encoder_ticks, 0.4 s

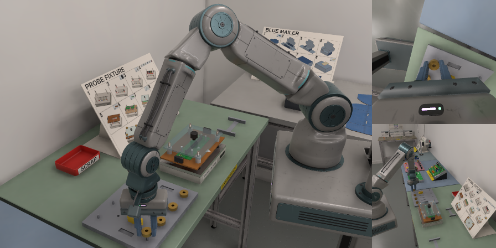R joints -16 51 30 101 -37 39 -37, 472 321 51, -1 1 -100, 97 23 -1, 27. Torso joints 611. Base. Camera 204 920 725, 23 -84 -48, -96 -26 0
1870,2625,2394,3195,1622,2493,1631,27,611,0,0,2048

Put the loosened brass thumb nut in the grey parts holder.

1856,2644,2374,3198,1605,2464,1647,21,611,0,0,2048
